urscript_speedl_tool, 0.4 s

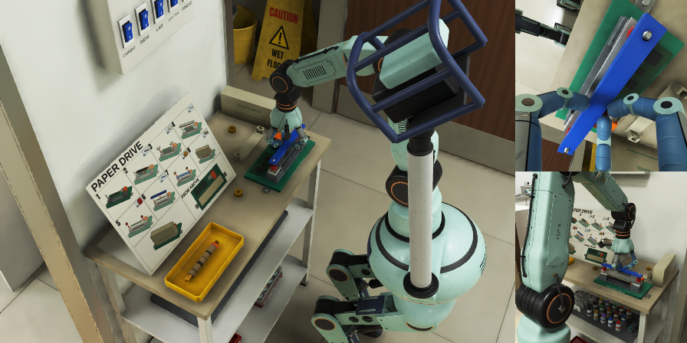R 79 1192 1252, 1 100 1, -87 0 50, 20, tips 0 -23 132, 11 10 130, -11 10 129. Base. Camera 1272, 0 72 69, 100 0 0

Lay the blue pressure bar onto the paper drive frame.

speedl(in_tool([0.000, -0.001, 0.009, 0.00, 0.00, 0.00]), a=5)
rq_move(247)
set_thumb([0.000, 0.000, 0.000])
set_index([0.000, 0.000, 0.000])
set_middle([-0.002, 0.000, 0.003])
set_base([0.000, 0.000, 0.000])
